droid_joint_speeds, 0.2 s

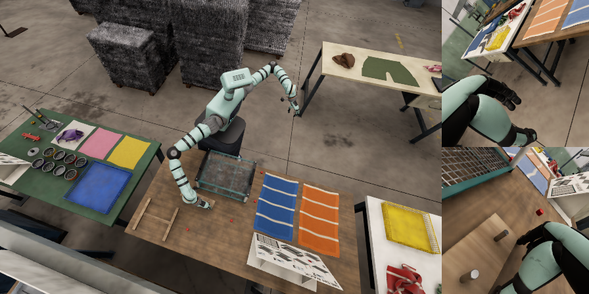R joints -44 74 19 83 138 -42 -54, 234 -642 814, 0 0 -100, 99 16 0, 58, tips 13 -9 103, 13 86 105, 5 37 62. L joints 66 94 -51 122 99 -68 54, 473 292 1051, 0 0 -100, -96 28 0, 40, tips 13 -13 105, 18 -66 105, 4 -65 105. Torso joints 250. Base. Camera 462 -874 2125, -25 47 -85, 86 51 2

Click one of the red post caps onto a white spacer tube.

[-0.03, -0.01, 0.02, 0.12, -0.03, -0.02, -0.03, 0.28, 0.000, 0.000, 0.000, 0.000, 0.000, 0.000, 0.000, 0.000, 0.000, 0.00, 0.00, 0.00, 0.00, 0.00, 0.00, 0.00, 0.50, 0.000, 0.000, 0.000, 0.000, 0.000, 0.000, 0.000, 0.000, 0.000, 0.000, 0.000, 0.000, 0.00]
